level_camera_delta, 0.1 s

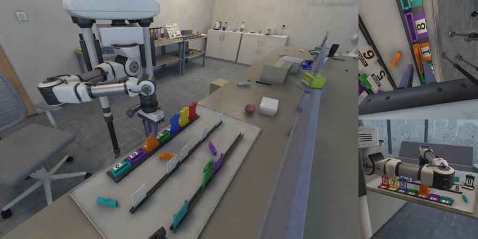R -110 461 569, 1 100 0, -79 0 61, 26. Base. Camera 567, 1 56 83, 100 -2 0

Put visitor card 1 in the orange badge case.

R531486517 B500500500
